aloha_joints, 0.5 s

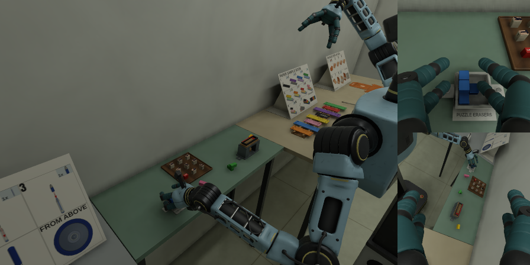R joints 120 50 -71 73 145 -103 17, 416 -174 564, -8 76 -64, 81 43 41, 112, tips 19 -66 131, 19 66 131, -19 66 131, -19 -66 131. L joints -26 26 32 111 47 -44 76, 457 496 52, 82 10 -56, 12 -99 0, 37, tips 19 27 132, 19 -26 131, -19 -27 131, -19 27 131. Torso joints 751. Base. Camera -94 798 688, 68 -53 -51, -60 -80 2
[-0.447, 0.460, 0.563, 1.942, 0.824, -0.768, 1.320, 0.33, 0.019, 0.027, 0.132, 0.019, -0.026, 0.131, -0.019, -0.027, 0.131, -0.019, 0.027, 0.131, 2.092, 0.868, -1.231, 1.278, 2.536, -1.797, 0.298, 1.00, 0.019, -0.066, 0.131, 0.019, 0.066, 0.131, -0.019, 0.066, 0.131, -0.019, -0.066, 0.131, 0.751, 0.000, 0.000, 0.000]

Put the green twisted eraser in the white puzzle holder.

[-0.451, 0.466, 0.582, 1.976, 0.821, -0.802, 1.343, 0.37, 0.019, 0.029, 0.132, 0.019, -0.028, 0.131, -0.019, -0.028, 0.131, -0.019, 0.029, 0.131, 2.092, 0.868, -1.231, 1.278, 2.536, -1.797, 0.298, 1.00, 0.019, -0.066, 0.131, 0.019, 0.066, 0.131, -0.019, 0.066, 0.131, -0.019, -0.066, 0.131, 0.751, 0.000, 0.000, -0.001]
